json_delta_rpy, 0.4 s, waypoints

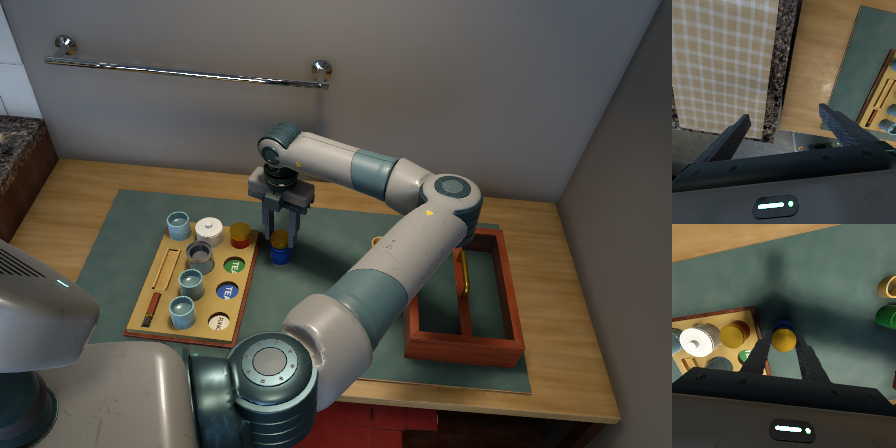R 582 -359 80, 0 0 -100, -61 -79 0, 45. L 648 274 280, 0 0 -100, 0 -100 0, 128. Base. Camera -227 -185 1015, 64 -24 -73, -27 -96 8

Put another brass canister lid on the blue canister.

{"right": {"position": {"x": 0.7, "y": 0.5, "z": -17.3}, "rotation": {"roll": 0.0, "pitch": -0.1, "yaw": 0.0}, "grip": 0.27}, "left": {"position": {"x": 0.2, "y": -0.1, "z": -0.2}}}
